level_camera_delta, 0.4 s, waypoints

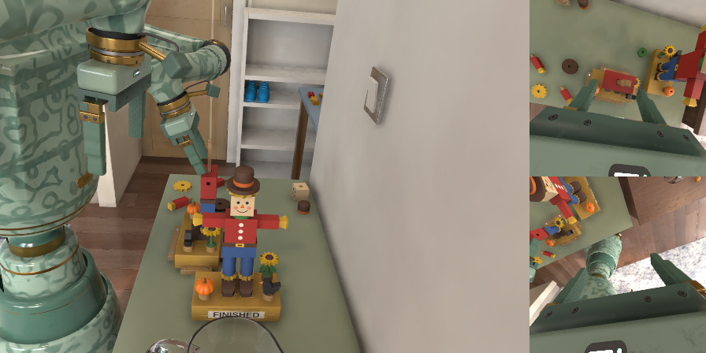R -183 241 500, -9 100 1, -12 0 -99, 110. L -106 400 784, 41 91 2, 5 0 -100, 70. Base. Camera 635, 4 48 88, 100 -8 0

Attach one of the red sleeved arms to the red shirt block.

R500500500 L526464517500496501497 B500500500
